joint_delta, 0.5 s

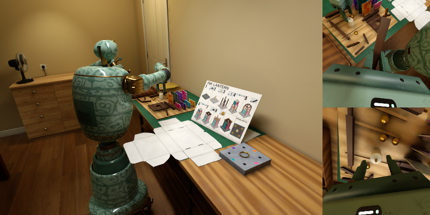R joints 99 12 -89 55 123 -109 83, 633 -107 94, 0 0 -100, -10 -99 0, 56. L joints 86 57 -55 116 143 -90 -5, 444 142 249, -1 -70 -71, -100 1 1, 17. Torso joints 257. Base. Camera -880 -988 660, 79 47 -39, 49 -87 -6

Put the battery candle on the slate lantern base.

R449495500487438559464500 L500500500500500500500483 B500500500
